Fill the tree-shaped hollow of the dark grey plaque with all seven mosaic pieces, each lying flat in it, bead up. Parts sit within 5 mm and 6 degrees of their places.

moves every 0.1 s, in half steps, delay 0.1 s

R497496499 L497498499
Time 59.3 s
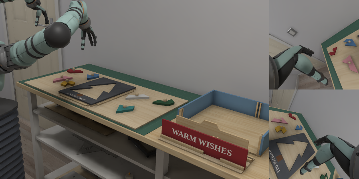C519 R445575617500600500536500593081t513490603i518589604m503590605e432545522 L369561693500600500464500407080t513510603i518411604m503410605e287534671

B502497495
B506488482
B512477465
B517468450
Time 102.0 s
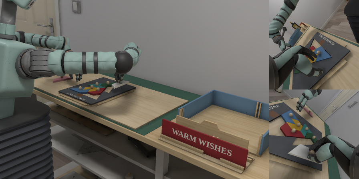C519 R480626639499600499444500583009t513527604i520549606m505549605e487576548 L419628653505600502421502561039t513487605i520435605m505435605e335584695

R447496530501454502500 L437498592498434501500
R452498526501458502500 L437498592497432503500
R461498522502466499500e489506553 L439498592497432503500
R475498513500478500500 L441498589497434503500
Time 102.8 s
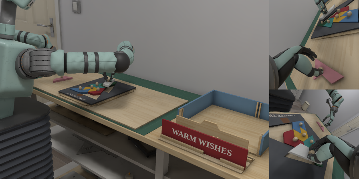C519 R467629647498600499415499553009t513528604i520549605m505550605e484580565 L394630690501600500404501473039t513487605i520435605m506435605e299574693

R499516498 L494518506500494500500
R499508498
hold
Rt500508498i499494498
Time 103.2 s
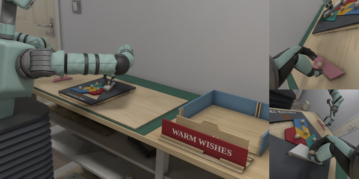C519 R467633647498600499415499553009t513528604i520549605m505550605e484583565 L393634692501600500406500467039t513487605i520435605m506435605e297576692

hold
hold
L499498498
L501498497
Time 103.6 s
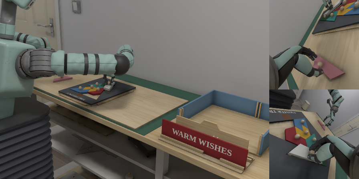C519 R467633647498600499415499553009t513527604i520548605m505550605e484583565 L393634692501600500405500467039t513487605i520435605m506435605e297576692

R501496496
hold
hold
hold
L499500498t500495500i500505500m500505500
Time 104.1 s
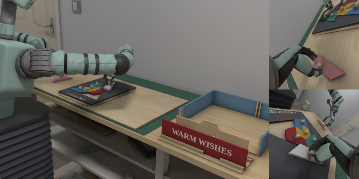C519 R467632647498600499415499553009t513527604i520548605m505550605e484583565 L393634692501600500405500467039t513487605i520435605m506435605e298576692

R499498498504502499500 L499504498
R499500498506502498500 L499506496501500502500t500495500i500505500m500505500
R499500496 L499506496t500495500i500505500m500505500
R501502496 L499506498t500496500i500505500m500505500
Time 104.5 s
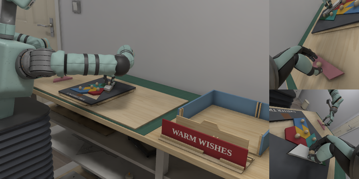C519 R467633647499600501416499554009t513527604i520548605m505550605e484583564 L393635692500600500405500467029t513482605i520440605m506440605e298577693

R499504498 L499508498t500496500i500505500m500505500
L499508498t500495500i500505500m500505500
R496500499 L499508498t500495500i500505500m500505500
R496500499 L499504498t500495500i500505500m500505500
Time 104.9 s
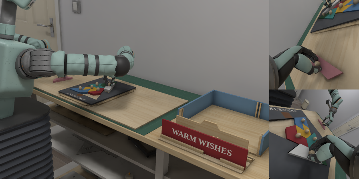C519 R467634647499600501416499554009t513527604i520548605m505550605e484584564 L393638692500600500405500467018t513477605i520446605m506447605e298578693

L499500498t500495500i500505500m500506500
R497500499 Lt500495500i500505500m500506500
Rt502509498 Lt500500499i500506500m500500499
R499502498 Lt500495498i499502499m499503498
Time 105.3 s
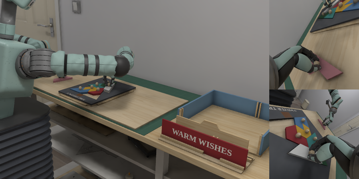C519 R467635647499600501416499554009t513527604i520548605m505550605e484584564 L393638692500600500405500467010t513474605i520451606m506451606e299579693

R499502498 Lt500491497i499502498m499505497
R499502498 L499494498m500504499
R499502498 L499490498t501492498
R499502498 L499486498
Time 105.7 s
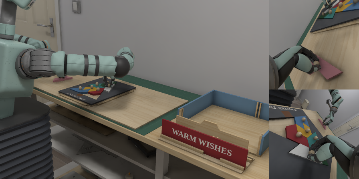C519 R467636647499600501416499554009t513527605i520548605m505550605e484585564 L393638692500600500405500467009t513473604i520452605m506450606e299579693

R499502498 L499484498t500494499
L499488498
hold
R499498496
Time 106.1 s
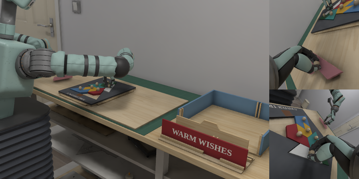C519 R467636647499600501416499554009t513527605i520548605m505550605e484586564 L393636692500600500405500467010t513473605i520451605m506450606e298577693

hold
hold
Rt501504499i499497499m500498499 L499488496
R499496498t500499500i500499500m500499500 L499476496
